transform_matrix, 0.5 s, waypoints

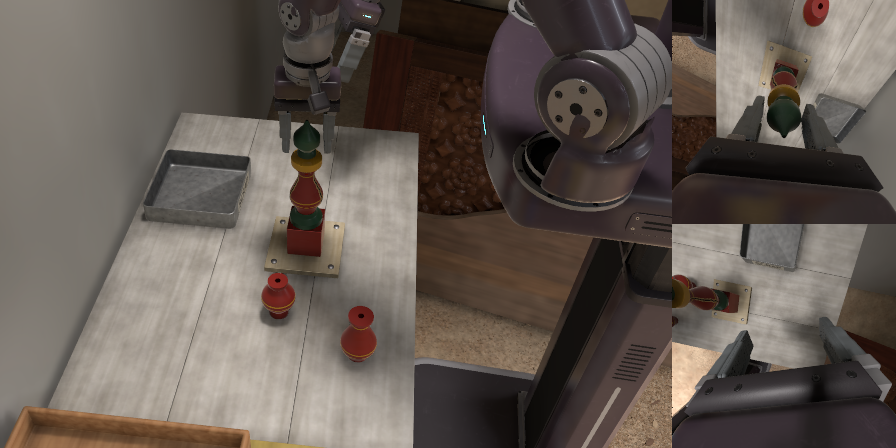R 395 -241 266, 31 14 -94, 43 -90 0, 94. L 403 -29 241, 1 0 -100, 98 19 0, 54. Base. Camera 241 805 889, 9 -71 -70, -99 -16 4
right matrix: 0.847 0.431 0.311 0.395 0.406 -0.902 0.145 -0.241 0.343 0.003 -0.939 0.266; gripper: 0.094
left matrix: -0.186 0.983 0.005 0.403 0.983 0.186 -0.001 -0.029 -0.002 0.005 -1.000 0.241; gripper: 0.054
base: 0.000 0.000 0.000

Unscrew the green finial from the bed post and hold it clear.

left matrix: 0.796 0.605 0.007 0.403 0.605 -0.796 -0.002 -0.030 0.004 0.006 -1.000 0.241
